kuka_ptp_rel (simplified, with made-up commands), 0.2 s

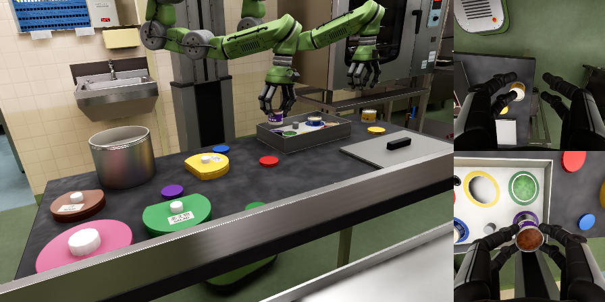R joints -33 -23 87 38 121 137 -102, 420 -14 100, -2 -15 -99, -14 -98 15, 30, tips 19 -23 146, 18 23 146, -18 23 145, -18 -24 146. L joints 30 -13 71 54 58 -145 -70, 448 409 125, 0 0 -100, 14 99 0, 41, tips 19 29 146, 18 -28 146, -18 -29 146, -18 29 146. Torso joints 782. Base. Camera 1144 -657 376, -79 48 -39, 54 84 -7

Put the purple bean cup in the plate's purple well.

R: PTP_REL {A1 0.19, A2 0.34, A3 -3.97, A4 1.79, A5 2.39, A6 -3.36, A7 2.38}
R: GRIP(15.0)
L: GRIP(41.4)
